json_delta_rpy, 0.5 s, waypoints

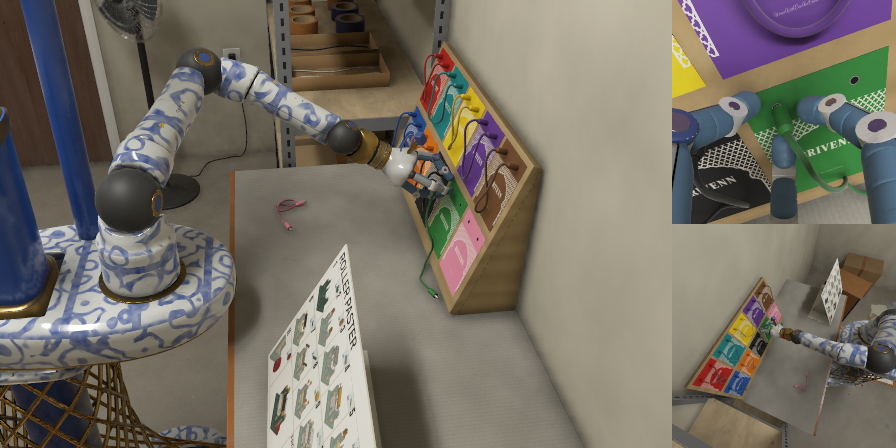R 716 209 172, 87 -15 -48, -45 -67 -60, 26, tips 0 -27 149, 17 9 147, -15 9 147. Base. Camera 327 -1026 963, 10 81 -57, 99 -12 -1

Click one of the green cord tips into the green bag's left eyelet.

{"arm": {"position": {"x": -1.3, "y": 0.2, "z": 1.3}, "rotation": {"roll": 1.2, "pitch": -3.8, "yaw": 3.3}, "grip": 0.14, "thumb": {"thumb_x": 0.0, "thumb_y": 8.8, "thumb_z": -1.9}, "index": {"index_x": -1.0, "index_y": 0.0, "index_z": -1.0}, "middle": {"middle_x": 0.7, "middle_y": -0.7, "middle_z": 0.1}}, "base": {"forward": -0.1, "left": -0.1, "turn_left": 0.0}}
